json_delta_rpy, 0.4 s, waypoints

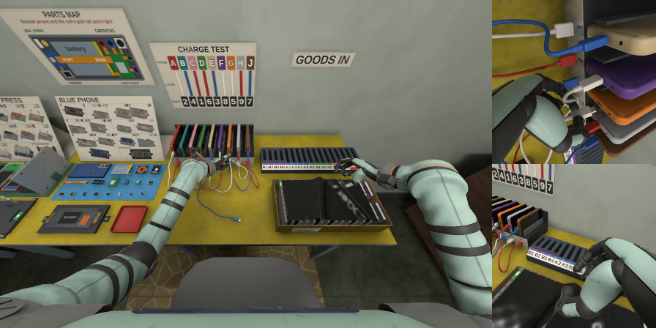R 379 -282 1014, 2 57 -82, 100 -4 0, 14, tips 14 21 90, 14 58 92, 5 37 63. L 568 65 888, 65 -76 5, -11 -3 99, 2, tips 15 -28 90, 17 -49 92, 5 -38 52. Base. Head 0 49. Camera 97 -1 1442, 62 0 -79, 0 -100 0

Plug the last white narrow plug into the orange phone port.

{"right": {"position": {"x": 0.4, "y": 0.2, "z": 0.0}, "grip": 0.18, "thumb": {"thumb_x": 0.1, "thumb_y": -0.1, "thumb_z": 0.0}, "index": {"index_x": -0.8, "index_y": 0.3, "index_z": -0.8}, "middle": {"middle_x": 0.0, "middle_y": 0.0, "middle_z": 0.5}}, "left": {"position": {"x": 8.0, "y": 0.0, "z": -2.0}, "rotation": {"roll": -3.6, "pitch": 5.2, "yaw": -2.0}, "grip": 0.01, "thumb": {"thumb_x": 0.8, "thumb_y": -8.9, "thumb_z": -4.7}, "index": {"index_x": 0.1, "index_y": 8.9, "index_z": -5.2}, "middle": {"middle_x": 0.0, "middle_y": 0.0, "middle_z": -0.1}}, "base": {"forward": 0.0, "left": 0.1, "turn_left": 0.0}}
